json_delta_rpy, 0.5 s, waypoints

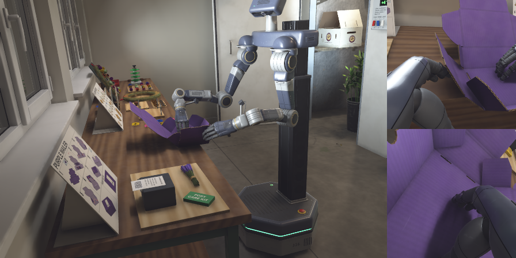R 531 -83 755, 2 3 -100, 12 99 3, 96, tips 15 -11 122, 21 106 124, 4 106 125, -13 107 121, -28 103 103. L 441 179 819, 17 -71 -68, -98 -4 -21, 96, tips 8 28 115, 21 -98 126, 4 -106 125, -12 -107 121, -28 -104 102. Base. Camera 932 1650 1346, -24 -92 -30, -96 27 -7

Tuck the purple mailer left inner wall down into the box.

{"right": {"position": {"x": -1.6, "y": -1.7, "z": -10.8}, "rotation": {"roll": -1.5, "pitch": 1.0, "yaw": -0.4}, "grip": 0.90, "thumb": {"thumb_x": 0.1, "thumb_y": 3.5, "thumb_z": 1.1}, "index": {"index_x": -0.1, "index_y": -0.8, "index_z": 0.6}, "middle": {"middle_x": -1.1, "middle_y": -7.7, "middle_z": 1.7}, "ring": {"ring_x": 0.1, "ring_y": -0.5, "ring_z": -0.3}, "little": {"little_x": -0.2, "little_y": 1.3, "little_z": -0.9}}, "left": {"position": {"x": 6.9, "y": -85.5, "z": 16.9}, "rotation": {"roll": 4.7, "pitch": -0.6, "yaw": 0.0}, "thumb": {"thumb_x": -0.7, "thumb_y": 1.5, "thumb_z": -0.9}, "index": {"index_x": 1.5, "index_y": -14.0, "index_z": -4.3}, "middle": {"middle_x": 0.1, "middle_y": 0.0, "middle_z": -0.4}, "ring": {"ring_x": 0.0, "ring_y": 0.3, "ring_z": 0.0}, "little": {"little_x": 0.1, "little_y": 0.6, "little_z": 0.3}}, "base": {"forward": 0.0, "left": -0.2, "turn_left": 0.0}}
